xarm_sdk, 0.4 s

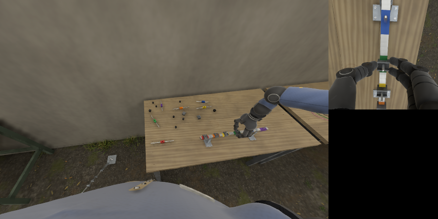R 607 -470 105, 1 0 -100, -96 -28 -1, 28, tips 0 -26 176, 15 25 178, -15 25 178. Base. Camera 132 3 833, 63 10 -77, 16 -99 -1
arm.set_servo_cartesian([607.0, -469.9, 105.1, -179.6, -0.1, -74.0])
arm.set_gripper_position(156)
arm.move_thumb(0.0, -25.7, 176.2)
arm.move_index(15.2, 24.6, 177.8)
arm.move_middle(-15.2, 24.7, 177.9)
base.move(0.0, 0.0, 0.0)

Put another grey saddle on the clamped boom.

arm.set_servo_cartesian([607.2, -469.9, 105.2, -179.6, -0.1, -74.0])
arm.set_gripper_position(199)
arm.move_thumb(0.0, -29.9, 176.4)
arm.move_index(15.2, 27.8, 177.9)
arm.move_middle(-15.2, 27.9, 177.9)
